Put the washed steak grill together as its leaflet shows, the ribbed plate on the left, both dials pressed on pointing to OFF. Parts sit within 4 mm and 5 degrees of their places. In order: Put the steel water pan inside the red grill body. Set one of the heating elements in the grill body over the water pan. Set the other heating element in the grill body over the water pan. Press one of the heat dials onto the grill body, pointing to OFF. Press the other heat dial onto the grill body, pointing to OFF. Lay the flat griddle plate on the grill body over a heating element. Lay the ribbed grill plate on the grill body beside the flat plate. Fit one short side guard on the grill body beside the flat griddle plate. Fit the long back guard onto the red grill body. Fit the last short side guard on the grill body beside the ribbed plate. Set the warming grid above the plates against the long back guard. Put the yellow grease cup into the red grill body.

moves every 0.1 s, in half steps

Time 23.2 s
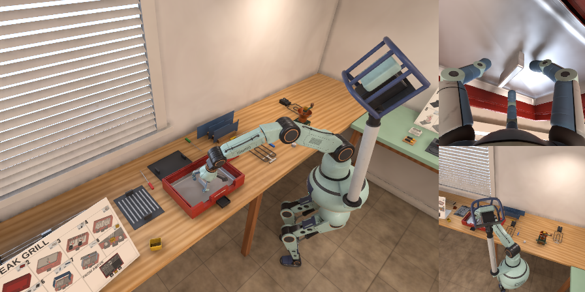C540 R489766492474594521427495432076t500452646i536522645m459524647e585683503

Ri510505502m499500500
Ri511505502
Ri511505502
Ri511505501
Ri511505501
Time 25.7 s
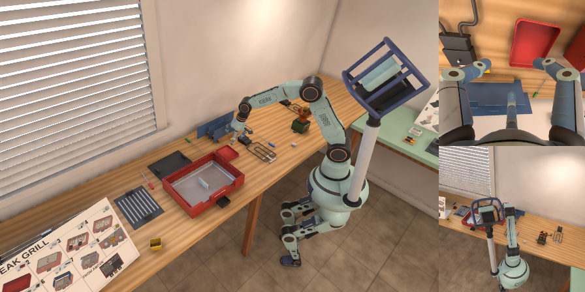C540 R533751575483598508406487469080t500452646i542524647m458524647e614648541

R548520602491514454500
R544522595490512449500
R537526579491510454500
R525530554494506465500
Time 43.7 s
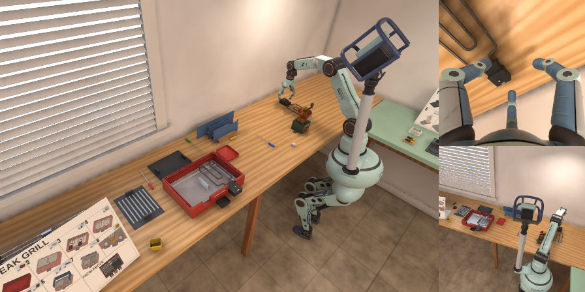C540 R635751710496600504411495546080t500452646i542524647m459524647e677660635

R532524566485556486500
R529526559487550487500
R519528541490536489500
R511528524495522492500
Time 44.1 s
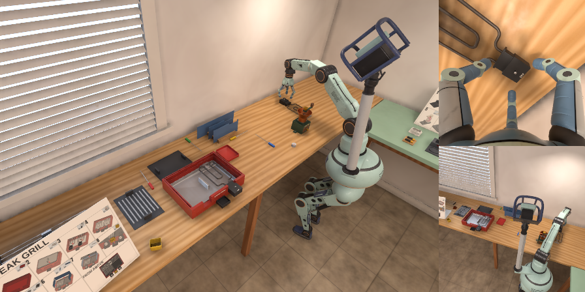C540 R641757722505600493435509575080t500452646i542524647m459524647e675678650

R505518510499510497500
hold
R500500500500500500500
hold
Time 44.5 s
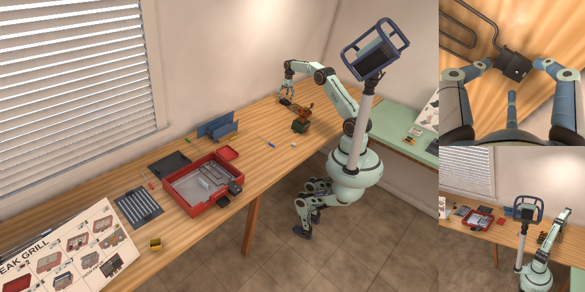C540 R642759724506599492438510578080t500452646i542524647m459524647e675681651

hold
hold
hold
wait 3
R508514495
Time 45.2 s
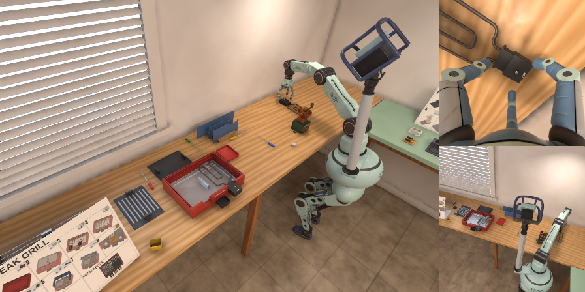C540 R642760723506599492438510578080t500452646i542524647m459524647e675681651

R513530487501502498500
R512542489
R506546494
R503542499
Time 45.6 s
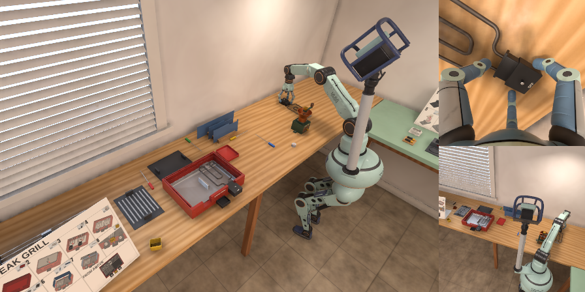C540 R644769722507599492439511578080t500452646i542524647m459524647e675680651

R501532498
R500518500
hold
R500500500
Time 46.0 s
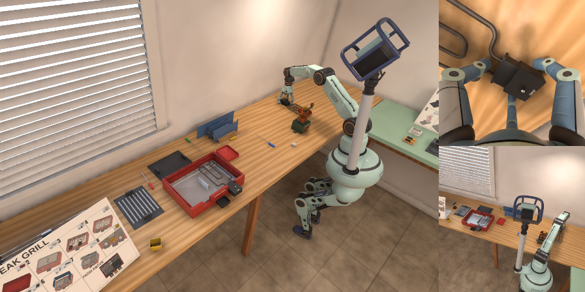C540 R644772721507599492439511578080t500452646i542524647m459524647e675681652

hold
Rt500506500i495497500m505497500
Rt500512500i490494500m510494500
Rt500512500i490494500m510494500
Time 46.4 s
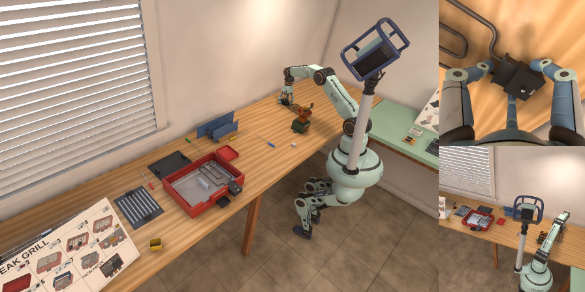C540 R644772721507599492439511578065t500460647i536521647m465520647e675681652

Rt500512500i490494500m510494500
Rt500512500i501501500m500501500
Rt500506498i490495497m510495497
Rt500517493i472485489m527485489
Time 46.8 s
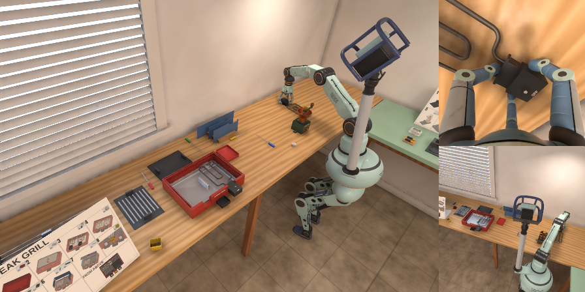C540 R644772721507599492439511578057t500469646i535519647m466519647e675681652

Rt500525487i458477477m541477477
Rt500528485i456478474m544478474
Rt500526487i457481475m544482475
Rt500523488i456483475m544484475
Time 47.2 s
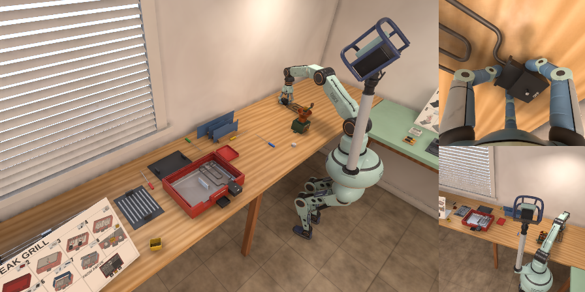C540 R644772721507599492439510578050t500474644i534515645m467514646e675681652

Rt500522489m545484475
Ri456484475m545484475
hold
hold
Rt500521490i455484475m546485474
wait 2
R498476499t500520491i455485476m545485475
R495450497498494499500
R482428491500478500500
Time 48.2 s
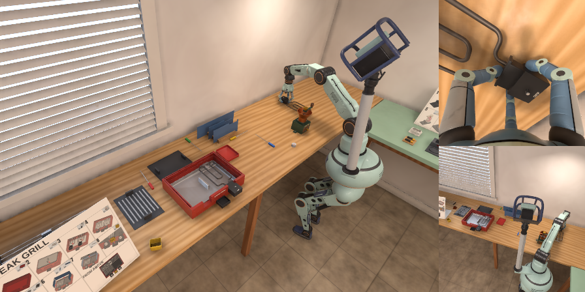C540 R644767721507599492438511577050t500474644i534516646m467515646e675679651

R465420484500462500500t500518492i455486476m546486475
R455426478500454500500
R450438475500450500500
R448450474500448500500t500517492i455486476m546487475
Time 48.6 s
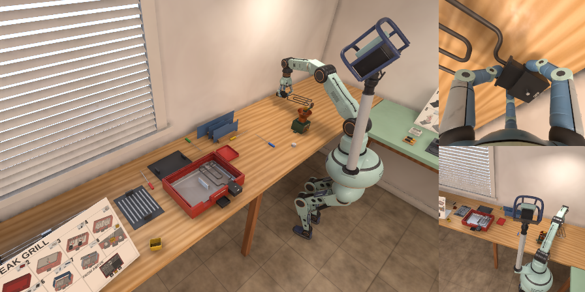C540 R635751717509600495416510553050t500474644i534516646m467515646e672674645

R448454474500446500500
R447458471499446502500
R447462468499448502500t500516493i454487476m546488475
R442462468500448500500
